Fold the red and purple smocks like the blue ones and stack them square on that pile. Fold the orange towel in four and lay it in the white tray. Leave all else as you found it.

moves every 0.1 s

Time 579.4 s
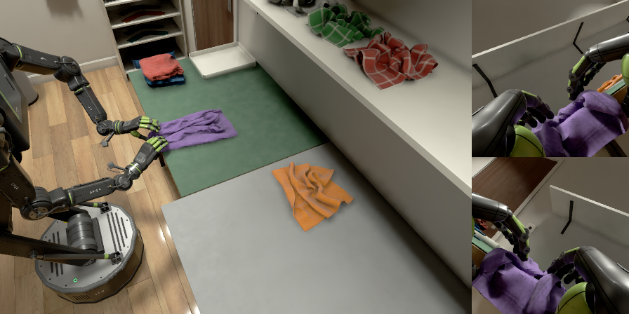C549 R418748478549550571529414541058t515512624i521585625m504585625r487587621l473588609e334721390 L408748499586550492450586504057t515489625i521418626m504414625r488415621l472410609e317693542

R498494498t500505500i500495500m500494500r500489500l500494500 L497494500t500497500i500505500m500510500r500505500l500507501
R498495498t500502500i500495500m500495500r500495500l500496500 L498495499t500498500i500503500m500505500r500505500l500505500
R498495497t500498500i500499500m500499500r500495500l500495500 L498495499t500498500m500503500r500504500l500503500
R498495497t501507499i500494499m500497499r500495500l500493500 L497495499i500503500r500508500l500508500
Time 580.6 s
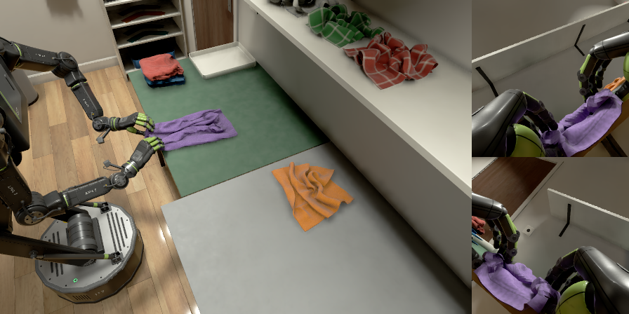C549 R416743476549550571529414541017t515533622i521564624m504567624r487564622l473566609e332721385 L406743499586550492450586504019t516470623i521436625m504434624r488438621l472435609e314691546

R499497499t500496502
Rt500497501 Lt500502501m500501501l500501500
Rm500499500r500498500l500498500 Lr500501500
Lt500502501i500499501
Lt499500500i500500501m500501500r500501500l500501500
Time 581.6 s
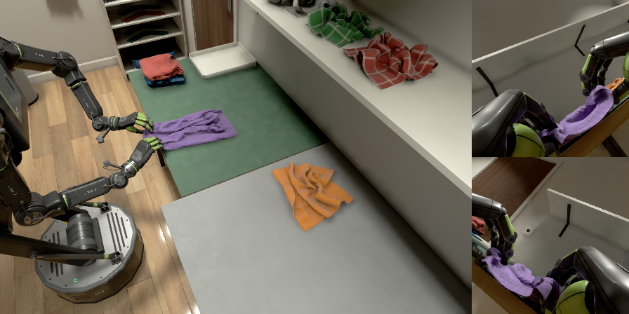C549 R416742476549550571529414541003t516541621i521558624m504561624r487560622l473562609e332721385 L405743499586550492450586504002t516459621i521443624m504441624r488442621l473440609e314691546

R499499499t501513495i499491497m500495499r500497500l500497500 Li499509497l500502500
Ri500490497m500496499 Lt501486494i499510497m500505499r500502500l500502500
Rt502514495i500489497m500496499r500498500l500498500 Lt501485494i499511496r500502500l500502500
Ri500488496m500495498r500498500l500498500 Li499512496m500505499r500503500l500502500
Rt501515494r500498500l500498500 Lt502484494m500505499l500502500
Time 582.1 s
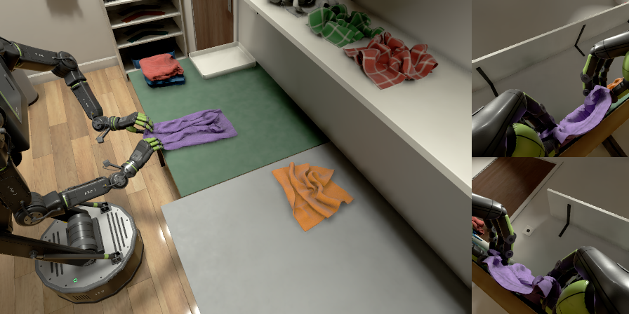C549 R416742476549550571529414541002t516542622i521558625m504559624r487556622l472558609e332720385 L405743499586550492450586504001t516459622i520443625m504443624r488446621l472444609e314691546

Rt501516493i499487495m500494498r500498500l500498500 L499499499t502484493m500506498r500502500l500502500
R498502497 L497501499t502483493i500513496r500502500l500502500
R497504496r500499500l500499500 L495504499t502482493m501506498
R497503497r500499500l500499500 L496503499i500514495l500502500
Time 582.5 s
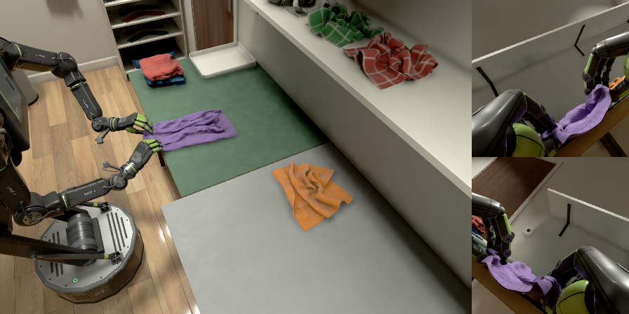C549 R416744475549550571529414541002t516542622i520558625m504558624r487554622l472556609e331720384 L404744499586550492450586504001t516459622i521443625m504444625r488448622l472446609e313691546

L498500499t502481492m501507498r500502500
Rm501494498 Li499515494l500502500
Lt502480491m500508497r500502500
Rt502517493
Ri500486496r500499500
R498498498l500499500 L498498499
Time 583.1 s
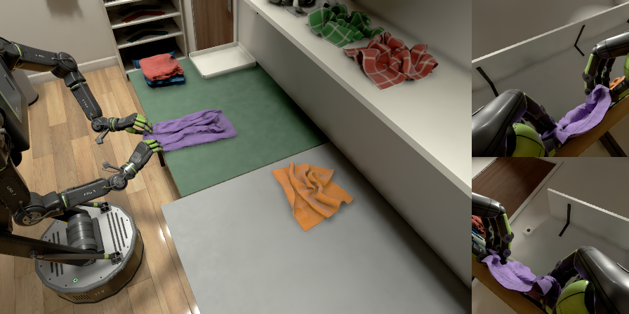C549 R415744475549550571529413541001t516542622i520558625m504558625r487553622l472556609e331720385 L404744499586550492450586504000t516459623i520443625m504445625r488450622l472448610e313691546

R493496496m500493497 L493496496
R486494493499500501500t502519492i500485494r500499500l500498500 L486494493501500501500e495496505
R478490489498500501500 L479491489501500502500e491495508
R474487487498500501500m500493497r500499500 L475487487500500503500e487495509
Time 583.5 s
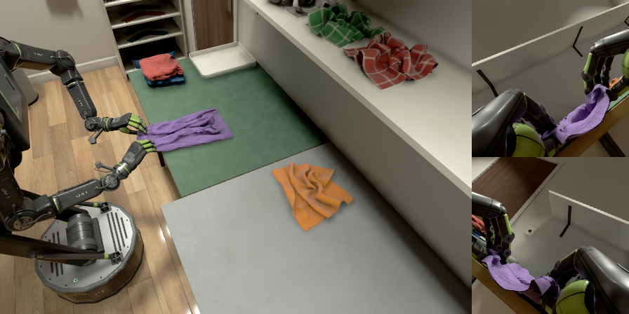C549 R409741471549552570530415543001t517541623i522558626m504558625r487552622l472554609e326720379 L397741495585552493448585505000t516459623i520443625m504445625r488450622l472448610e311690548

R473487487498500502500r500499500 L473487486500500503500e486495509
R474487487497500502500 L474486487500500503500
R475486488497500502500 L475486488500500503500
R475485488498500502500 L475485488501500503500l500501500
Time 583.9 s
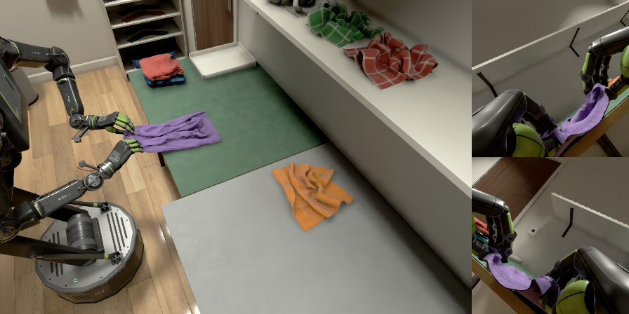C549 R397735466547557567533418547001t517541623i522557625m504557625r487552622l472553609e319716369 L386735490582556493444583505000t516460623i520443625m504445625r488450622l472448610e304688552

R475484488498500502500 L475485487500500504500
R475483488497500501500t501520491 L475484487500500504500
R476483488497500501500 L476483488500500503500e491495505
R477484489498500502500 L478483489500500503500
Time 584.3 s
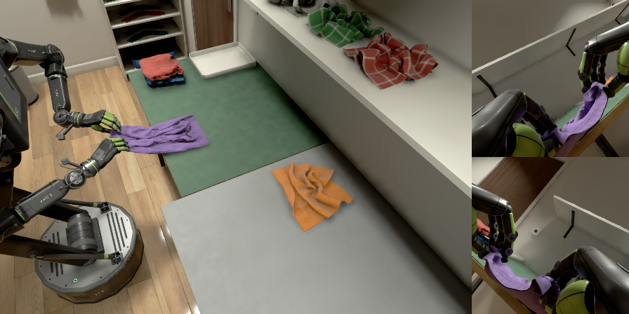C549 R386728461546561565535421550001t517541623i522557625m504557625r487552622l472553609e313711358 L375728485579561493439579505000t516460623i520444625m504445625r488450622l472449610e299686554

R480484490498500502500 L480483490500501503500
R483486492498499502500 L483486491500501503500
R487490494498499501500 L488490493501500502500
R492493496 L493493495
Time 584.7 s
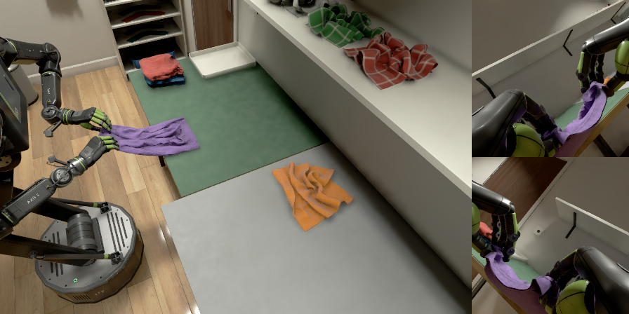C549 R379723458544564563536423552001t517541623i522557625m504557625r487552622l472553609e311706350 L368723482576564494436577506000t516460623i520444625m504445625r488450622l472449610e295685555

L497496498r500501500
R500498500500500500500
L500500500
hold
R500500499
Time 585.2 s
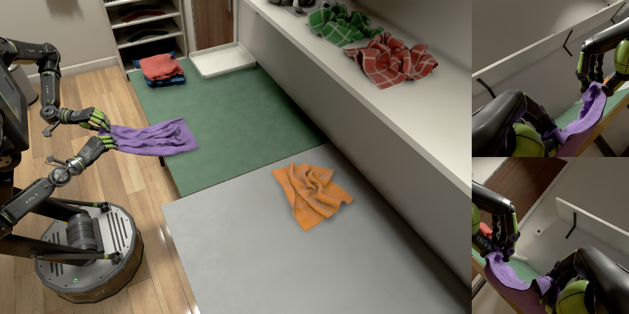C549 R379723458544564563536423553001t517541623i522557625m504557625r487552622l472553609e311705350 L367723481577564494436577506000t516460623i520444625m504445625r488451622l472449610e295685555

hold
hold
L501500499
hold
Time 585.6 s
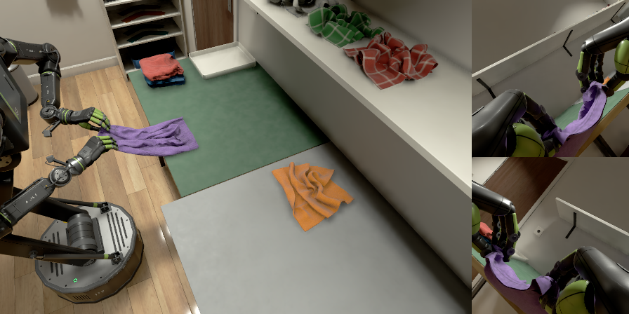C549 R379723458544564563536423553001t517541623i522557625m504557625r487552622l472553609e311705350 L368723481577564493436577506000t516460623i520444625m504445625r488451622l472449610e295685555

hold
L500499500
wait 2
R503491501499500501500 L503491501500500501500
R506482502498500502500 L506482502500500503500
R510474504497500502500 L510474504500500505500e506484509
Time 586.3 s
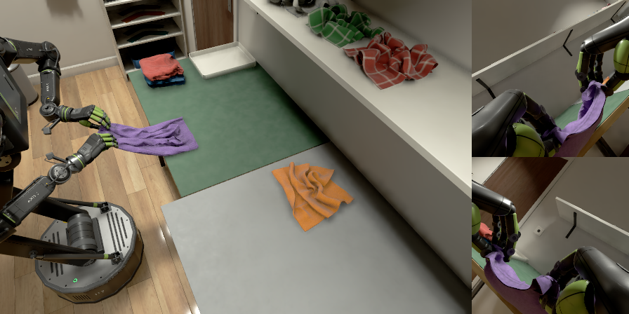C549 R380719458543565562537424554001t517541623i522557625m504557625r487552622l472553609e318705347 L369719482575566493435576506000t516460623i520444625m504445625r488451622l472449609e295684556

R514469505496501503500 L514469505501500505500e509481510
R516470506495500504500 L516471506501500506500i500515494e510481509
R517475507494500504500 L517476508500500506500e511481508
R518483508494500503500 L519483509500500506500
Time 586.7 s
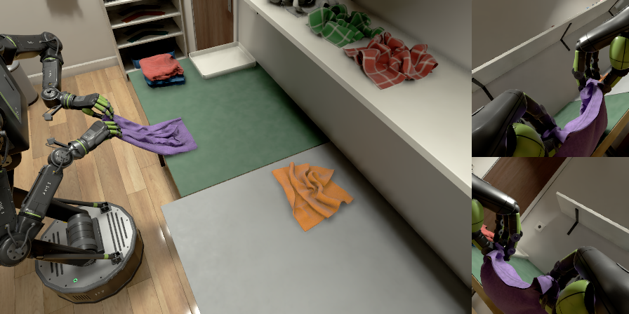C549 R387707461540572557542430559001t517541623i522557625m504557625r487552622l472553609e344706346 L375708485569572494428569506000t516460623i521444625m504445625r488451622l472449609e299675561

R519490509494500504500 L520489509501500507500
R522494511494500504500 L523493510501499507500t502479491
R526496512494500504500 L526496511501499508500
R529496513493501505500 L529497512501499508500i499515494e518482502
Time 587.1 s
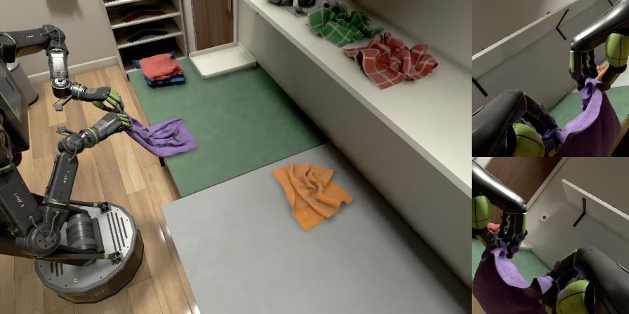C549 R396705465535579550545439565001t517541623i522557625m504557625r487552622l472553609e362706353 L385705489560579495421561507000t516460623i521444625m504445625r488451622l472449609e305668562

R530496513493501505500 L530497513501499508500m500507497e520479501
R531497514493501505500 L531497514501499509500
R531497514493502505500r500499500 L531496514500498509500
R529497514493502505500m501494498 L529496513500498509500i499516494
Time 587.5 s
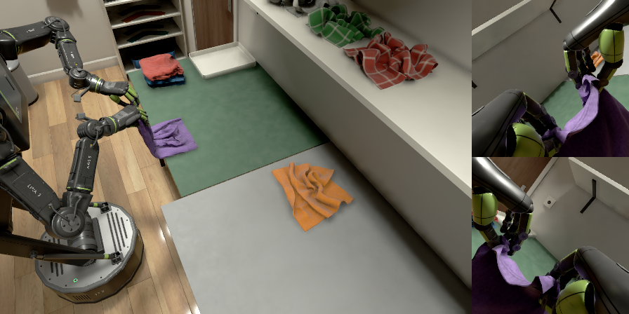C549 R410704472529587540551451570001t517541623i522557625m504556624r487551622l472553609e377703364 L399705495549587497413549506000t516460623i521444625m504446625r488451622l472449609e314660562

R528497513492501505500e530487524 L528498512501499509500e521479497
R526499512492501505500e527486522 L527499511501499509500
R525502511493501506500m500494497l500499500 L525502511501498510500t502478490m501507497
R523507510493501506500i498485495 L523507510500498510500r500501500l500501500
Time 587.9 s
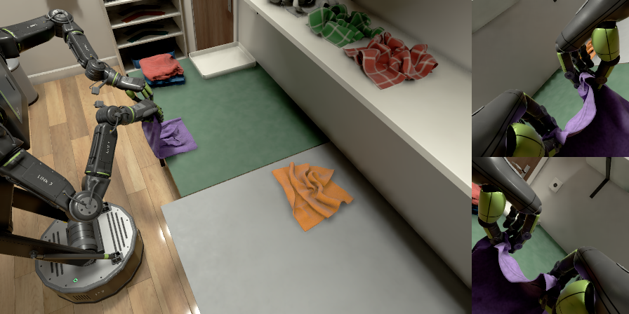C549 R422705477522593529556464574001t517541623i522557625m504556625r487551622l472553609e388698374 L411705501536593498407536504000t516460623i522445626m504446625r488451622l472449609e323651560

R522512510492501506500 L523512510500499509500
R522518510492502506500 L522517510501499510500
R521521510492502506500t501521491m500494498 L521520509501499510500
R519521508493501505500i499485494 L519521508501499509500e523495485
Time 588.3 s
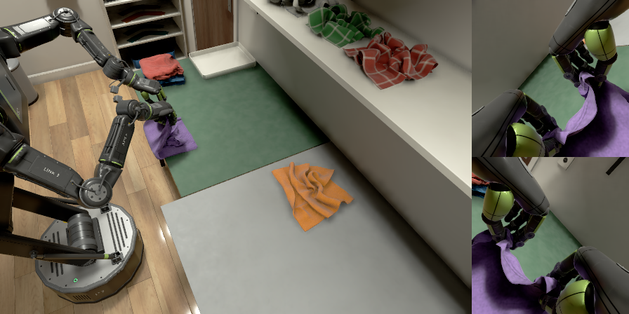C549 R432713482512598516561479577000t516540623i521556626m504555624r487551622l472552609e393695384 L421713505521598499402521503000t516460623i522445626m505446625r488452622l472450610e332648555

R516519506494501504500r500499500 L516520507500499508500
R511515505495501503500t502522490m501494497l500499500 L511514505500499506500
R506509503496500502500i498485494 L506509503501499504500
R503504501498500501500 L503504501
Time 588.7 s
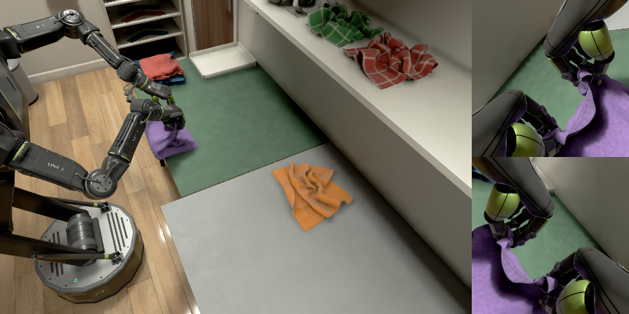C549 R437721484507599508562489578000t517540623i522556626m504554624r487550622l472552609e395693390 L427721507511599500401511502000t516460623i522445626m505446625r488452622l472450609e339647550

L500500500
hold
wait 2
R499499499
hold
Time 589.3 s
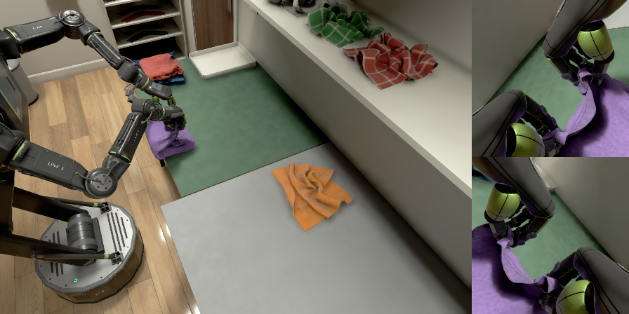C549 R438721484507599508562489577000t517540623i522556626m504554624r487550622l472552609e395693390 L427721507511599500401511502000t517460623i522445626m505446625r488452622l472450609e339648550

L498499500
R499499499
hold
R499499499
hold
R500501500499500501500 L500500500500500501500
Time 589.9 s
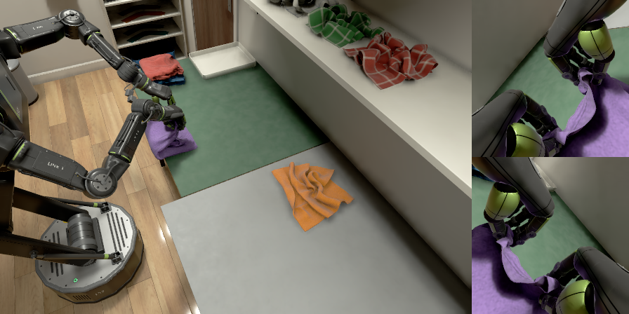C549 R438721484507599508562489577000t517540623i522556626m504554624r487550622l472552609e395693390 L427721507511599500401511502000t517460623i522445626m505446625r488452622l472450609e339648550

R502504501498500502500 L502503501500500503500
R505508502496500503500 L505508502500500505500
R507512503494500504500 L507512503500500507500
R508514503493500505500 L508515504500500509500
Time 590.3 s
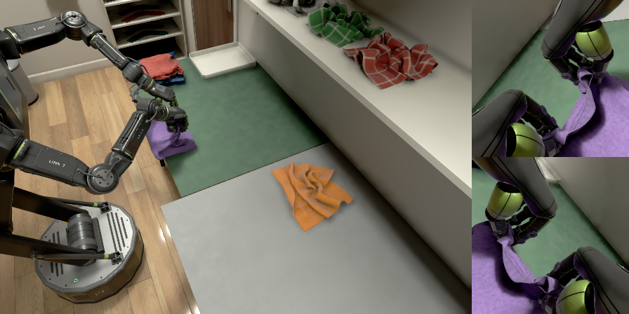C549 R440725485502600502563497578000t517540623i522556626m504554624r487550622l472552609e396692394 L429725508503600500400503502000t517460623i522445626m505447625r488452622l472450609e343647547

R507515503493500505500 L507515504501500509500
R506515502494500505500 L505514503501500508500e516504483
R505513501494500504500 L504512502500500507500e513506485
R503510501495500503500 L503509502500500505500e510508488
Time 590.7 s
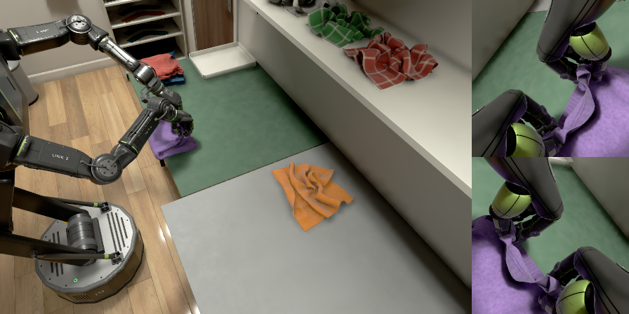C549 R443732486494600492562510578000t517540623i522556626m504554624r487550622l472552609e397689402 L431732510490600500401490502000t517460623i522445626m505447625r488452622l472450609e349649540

R502507500497500502500 L501508501500500504500e506508491
R501503500498500501500
R500501499 L499501500
L499499500501500500500
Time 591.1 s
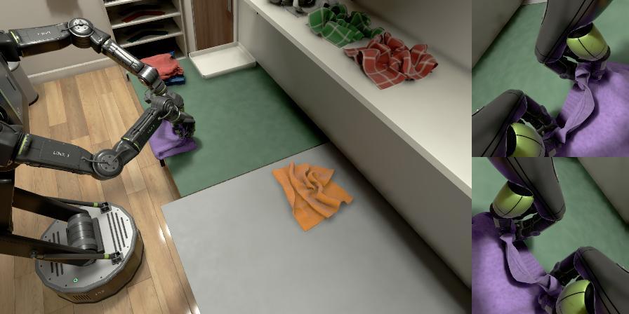C549 R443734486491599489562514577000t517540623i522556626m504554624r487550622l472552609e398688404 L432735510486599500401486502000t517460623i522445626m505447625r488452622l472450609e350651538

hold
hold
R500499500t501518492i498488495m500497498r500502500l500502500 L500499500t501481492i499512495m500504498r500497500l500497500
R501500500t499502498i499501499m500508501r499513501l498512501 L501500501t499497498i499499499m499492500r500491501l498488501
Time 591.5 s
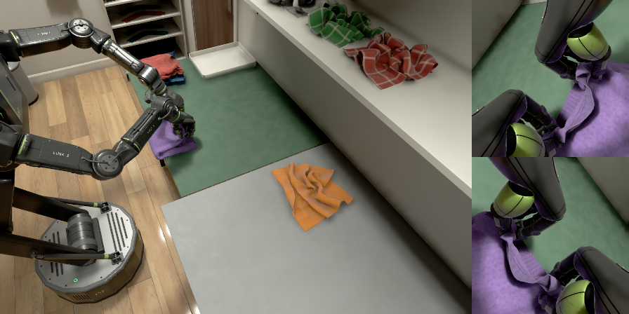C549 R443735486491599489562514577000t517540623i522556626m504554624r487550622l472552609e398688405 L432735510486599500401486502000t517460623i522445626m505447625r488451622l472450609e351651538

R503499501t498483501i499516500m500515501r499524501l499521501 L502500501t498516501i499484500m499480500r499473502l498477501
R504499502t499475502i500520500m500518501r500525500l500520500 L503499502500499500500t498524501i499481500m500484500r500472501l500477500
R504499503500501500500t499475502i500518500m500516501r501515499l501513499 L504499501t499524501i500480499m500484500r500481499
R503499502t500488500i500508499m500510500r501506499l501509499 L504499501t500512500i500490499l502491499
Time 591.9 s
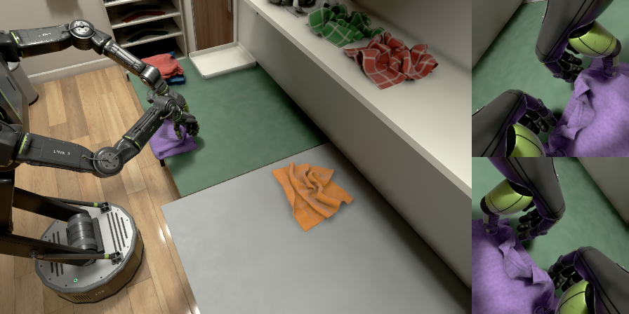C549 R445735487491599489563514577040t515519625i521576626m504573625r487576622l472574610e398687407 L434735511486599500401486501038t515480624i521426625m504428625r487423623l471425610e351652537

R504499502 L504499501i500497500r500499499
R504499502r500501500 L504499501
R503499502 L504499501
R503499502 L504499502500499500500t500499500
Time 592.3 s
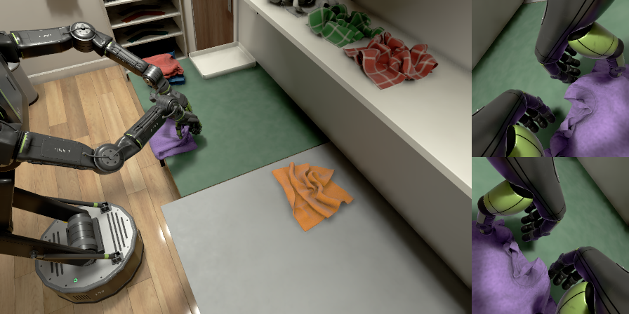C549 R448735488491599489563514576047t515516624i521578625m504578625r487578622l472579609e398686409 L436735512486599500401486501047t515484624i521423625m504422625r487422622l472420610e352653535

R504499502t500501500 L503499501
R503499501501501500500 L502499501
R502499501 L502499501
hold
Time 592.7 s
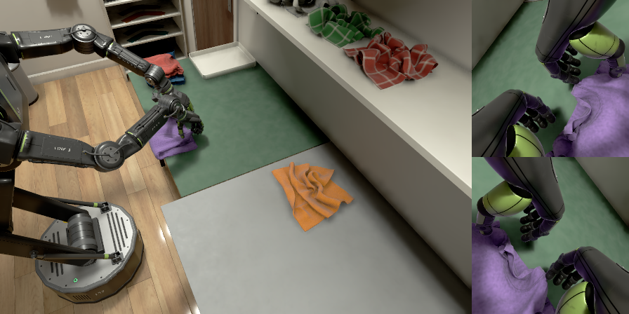C549 R449735489491599490564514576046t515516624i521578625m504578625r487578622l472579609e398685410 L438735513486599500401486500046t515484624i521423625m504422625r487422622l472420610e353654534

hold
R499499499
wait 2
R504499502500501500500 L505498502500499499500
R510499505500503499500 L510498505500497499500
